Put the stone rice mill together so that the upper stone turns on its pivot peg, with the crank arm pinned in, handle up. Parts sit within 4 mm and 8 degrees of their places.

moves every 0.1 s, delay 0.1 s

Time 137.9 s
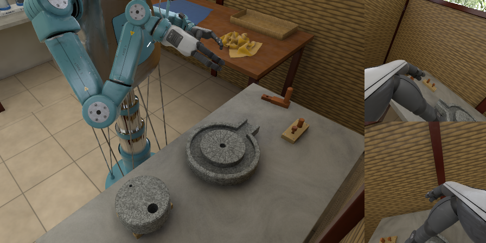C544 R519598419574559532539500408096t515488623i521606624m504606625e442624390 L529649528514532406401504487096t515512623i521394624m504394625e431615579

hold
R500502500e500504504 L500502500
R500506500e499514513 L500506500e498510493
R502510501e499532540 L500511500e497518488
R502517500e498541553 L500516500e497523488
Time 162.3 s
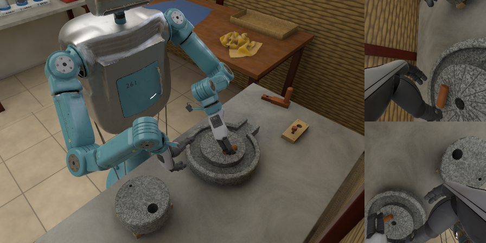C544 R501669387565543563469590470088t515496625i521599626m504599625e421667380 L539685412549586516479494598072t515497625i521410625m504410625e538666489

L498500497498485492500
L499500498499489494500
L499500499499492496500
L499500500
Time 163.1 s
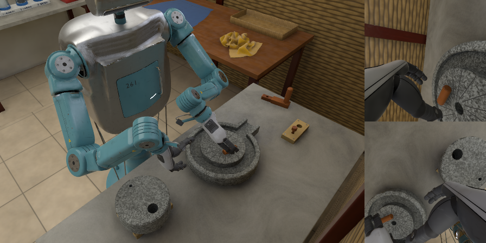C544 R501669387565543563470590470088t515496625i521599626m504599625e421667380 L539685412554581525457501590072t515497625i521410625m504410625e533667483

L502515501498501506500t500490500i500512500m501511500e503504510
L502521501498500505500t500489500i500513500m500512500
L500522500499500503500t500490500i500512500m500512500
L500520500t500490500i500505500m500511500
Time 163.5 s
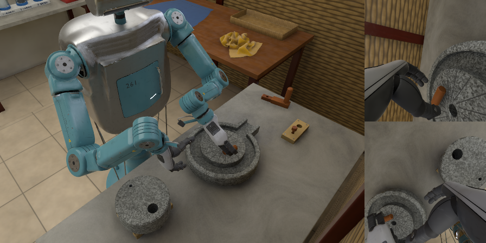C544 R501669387565543563469590470088t515496625i521599626m504599625e421667380 L539692412549584523457500590052t515488625i521422625m504421625e533669487

L500514500t500491500i500505500m500505500
L500508501t500501500i500501500m500501500
Lt500497499i500506499m500502499
L500501500t501493498i500508499m500505499
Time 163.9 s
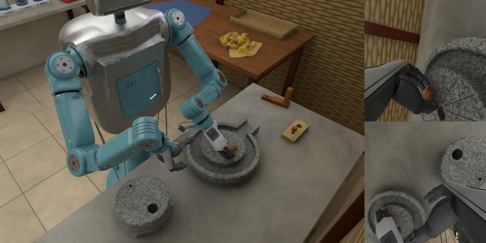C544 R501669387565543563470590470088t515496625i521599626m504599625e421667380 L539697412548585523457500590039t515481625i521427625m504427625e533671488

Lt501490498i500509499
Lm500504500
Lt500496500i500504500m500503500
Lt500496500i500504500m500503500
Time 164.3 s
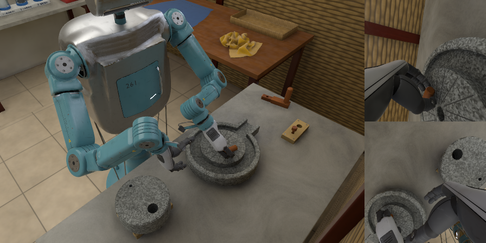C544 R501669387565543563470590470088t515496625i521599626m504599625e421667380 L539697412548585523457500590023t516472623i520435624m504433625e533671488

Lm500503500
Lt500499500
Lm500502500
Lt500501500i501501500m500501500
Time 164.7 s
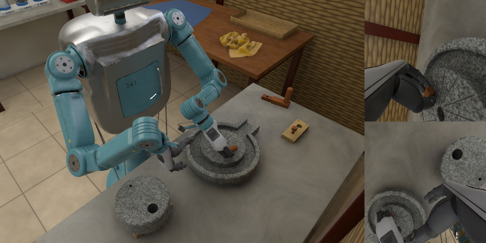C544 R501669387565543563470590470088t515496625i521599626m504599625e421667380 L539697412548585523457500590020t516471623i520437625m504436625e533671488

Lt500499500i501502500m500501500
Lm500501500
Lt500497500i500503500m500502500
Lt500496499i500504499
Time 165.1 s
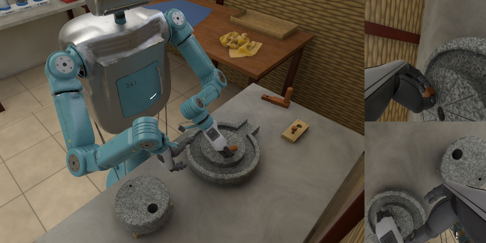C544 R501669387565543563470590470088t515496625i521599626m504599625e421667380 L539697412548584523457500590019t516471624i521437625m504438625e533671488

Lt500495499
Lt501494499i500505499
Lt501494498m500502499
hold
Lt501492498i500507498m500504499
hold
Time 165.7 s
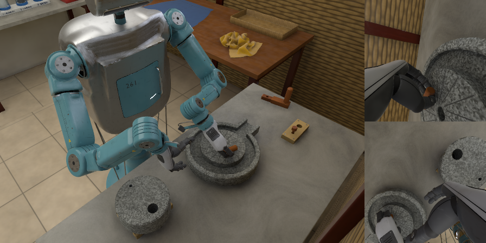C544 R501669387565543563470590470088t515496625i521599626m504599625e421667380 L539697412548585523457500590017t516470623i521438625m504438624e533671488

L500500500m500503500
hold
L500494500
L500486500t500495500i499505499m500501500
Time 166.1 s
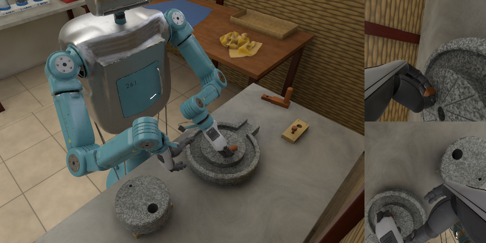C544 R501669387565543563469590470088t515496625i521599626m504599625e421667380 L539696412548584523457500590017t516471623i521439625m504439625e533670488

L500481500
L500480502500500501500t501495499
L501481503497500507500t501492498i500506498m500503499
L502485504493500514500
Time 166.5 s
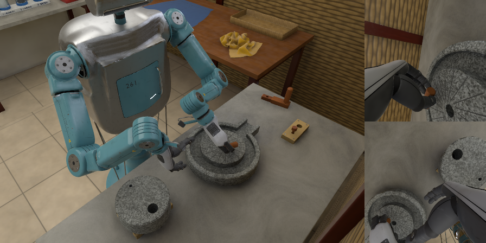C544 R501669387565543563470590470088t515496625i521599626m504599625e421667380 L539688412547586522457499591017t516471624i521439625m504439625e534669487

L503487507491500519500
L504486509490500522500t501491498i500507499
L504487510489499524500t501490497i499508498e506504522
L503489511489499524500t501489497
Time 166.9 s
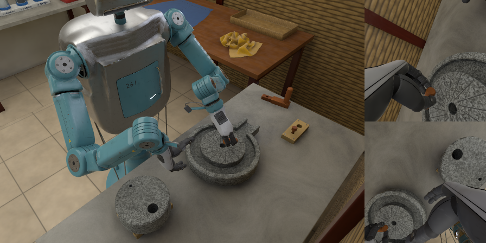C544 R501669387565543563470590470088t515496625i521599626m504599625e421667380 L539683415519598510458499591016t516471624i521439626m504440625e536670495

L503492510488500524500
L504497508488500524500
L504500507489500523500
L503501506489500524500t501490498
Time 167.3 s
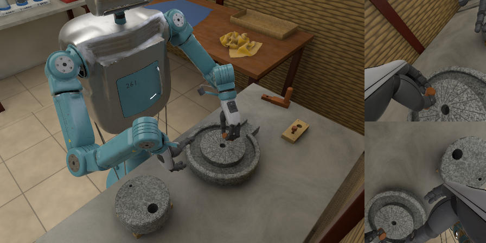C544 R501669387565543563470590470088t515496625i521599626m504599625e421667380 L539680418484598493458500591016t516471624i521439626m504440625e535674505

L503501506488500524500t501492498i500507498
L504502507488499524500i500506498m500501500
L504503507489499524500
L503504507489500524500i500507498
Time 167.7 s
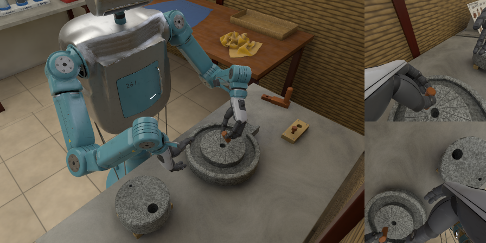C544 R501669387565543563470590470088t515496625i521599626m504599625e421667380 L539680420451584477457500590016t516471624i521439626m504440625e531678512

L502505506489500523500t501490497m500502499
L502505505490500521500t501489497i499509497
L501508504492500516500
L501513504495500510500
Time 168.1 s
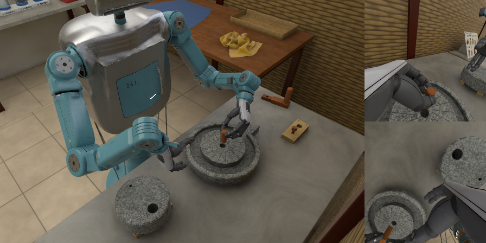C544 R501669387565543563469590470088t515496625i521599626m504599625e421667380 L539681422427559466457500590016t516470624i521439626m504440625e525682515

L500511503498500505500t501492498i500507498
Lt500493498m501501500
hold
hold
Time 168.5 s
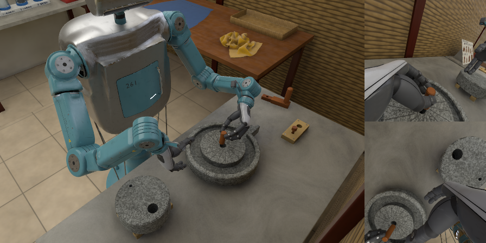C544 R501669387565543563469590470088t515496625i521599626m504599625e421667380 L539684423423553464457500591016t516471624i521439626m504440625e524683515

L500502499502500497500t501492498m500501500
L501504499503500495500
L501505499503500495500
L501504499503500495500
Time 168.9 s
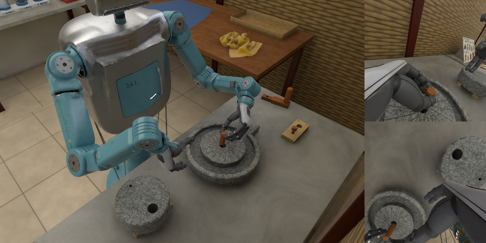C544 R501669387565543563470590470088t515496625i521599626m504599625e421667380 L539686423426557466458499591016t515471624i521439626m504440626e524682516

L500503499
L500501500501500499500
hold
hold
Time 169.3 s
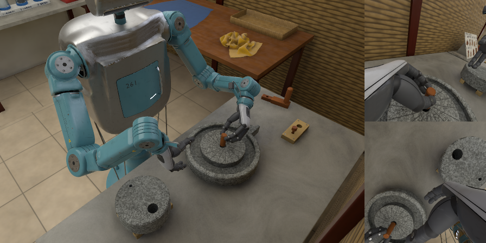C544 R501669387565543563470590470088t515496625i521599626m504599625e421667380 L540687423428561467457498591016t515471624i521439626m504440626e525682516

hold
L500501500501500498500
L500501500503500497500
L500503500
L500504500
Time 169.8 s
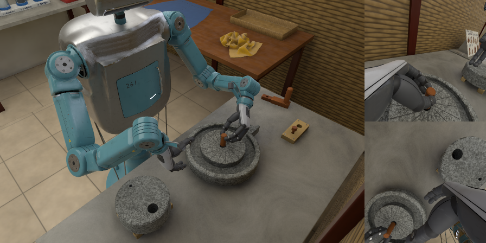C544 R501669387565543563470590470088t515496625i521599626m504599625e421667380 L540687423429564469457497590016t515471624i521439626m504440626e526682516

L500505500
L500505500t502492498
L500506500
L500506500
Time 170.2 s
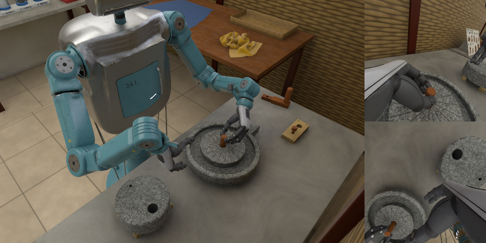C544 R501669387565543563469590470088t515496625i521599626m504599625e421667380 L540690423429564469457497590016t516471624i521439626m504440626e525682516

L500505500
L500505500
L499505500
L499505500
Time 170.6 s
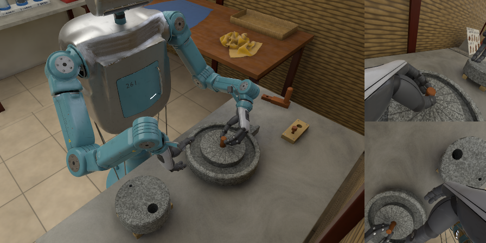C544 R501669387565543563469590470088t515496625i521599626m504599625e421667380 L540692423429564469457497590016t516471624i521439626m504440626e524683516

L500505500
L500505500
L500505500
L500505500
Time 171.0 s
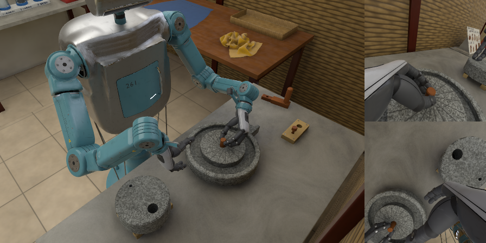C544 R501669387565543563469590470088t515496625i521599626m504599625e421667380 L540694423429564469457497590016t516471624i521439626m504440626e524683516

hold
L500501500
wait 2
Lt501496499i500503499
L500500500500499499500t499500500i500501500m500501500
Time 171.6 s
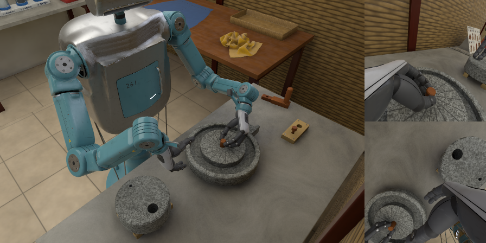C544 R501669387565543563469590470088t515496625i521599626m504599625e421667380 L540695423429564469457497590017t516471624i521439626m504440626e523683516

Lt500501500i500499500m500499500
L500497500t500502500i500498500m500498500
L501483500t500502500i500497500m500497500
L504469501501499501500t500503500i500497500m500496500e510494494
